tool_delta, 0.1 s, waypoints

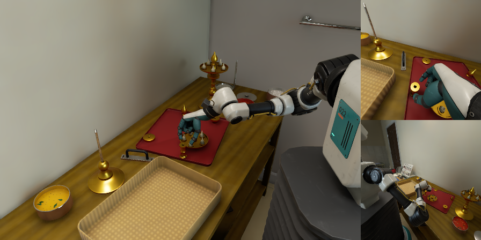R 13 640 861, -27 90 -34, -78 0 62, 22, tips 15 21 124, 15 73 125, 6 43 74, -10 40 67, -21 39 60. Base. Camera 728, -1 54 84, 100 2 0

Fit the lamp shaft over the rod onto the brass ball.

R501505522500500500499t500500500i500500500m500500500r500500500l500500500 B500500501
